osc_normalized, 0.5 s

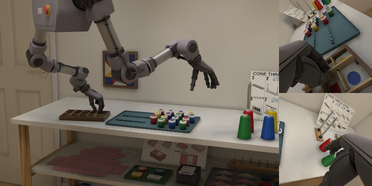R 576 -267 262, 0 0 -100, 100 0 0, 96, tips 15 -12 123, 26 105 124, 5 106 125, -16 106 122, -40 102 103. L 361 382 41, 7 -6 -100, -72 69 -9, 0, tips 14 -42 124, 21 -55 125, 5 -55 125, -12 -43 56, -28 -41 51. Base. Camera -706 -1612 610, 56 81 -20, 82 -57 0

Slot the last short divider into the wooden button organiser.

[0.000, 0.000, 0.000, 0.000, 0.000, 0.000, -1.00, 0.000, 0.000, 0.000, 0.000, 0.000, 0.000, 0.000, 0.000, 0.000, 0.000, 0.000, 0.000, 0.000, 0.000, 0.000, 0.001, 0.002, -0.073, 0.000, 0.000, 0.000, 1.00, 0.000, 0.000, 0.000, 0.000, 0.000, 0.000, 0.000, 0.000, 0.000, 0.000, 0.000, 0.000, 0.000, 0.000, 0.000, 0.000, 0.000, 0.000]
